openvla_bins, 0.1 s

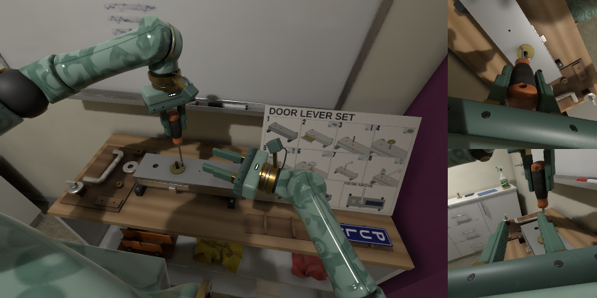R -26 27 494, -92 -27 28, 39 -66 65, 44. L -128 -57 545, -1 73 69, -84 37 -40, 33. Base. Camera 584, 1 -72 -69

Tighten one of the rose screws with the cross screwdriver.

128 128 128 128 128 128 101 127 127 128 127 161 158 0 128 128 128
